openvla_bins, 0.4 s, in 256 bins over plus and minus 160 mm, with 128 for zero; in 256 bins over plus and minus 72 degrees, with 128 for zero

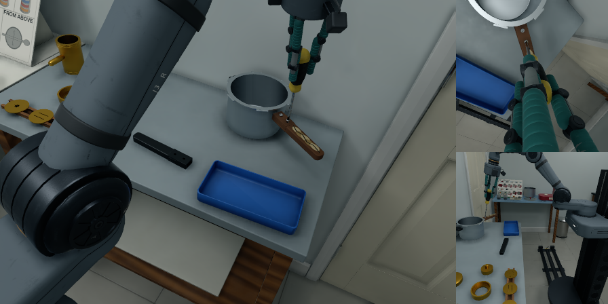R 141 -169 676, 3 57 82, 52 -71 47, 31. Base. Camera 592, 10 -71 -69

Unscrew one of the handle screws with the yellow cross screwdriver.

128 129 127 126 102 91 0 128 128 128
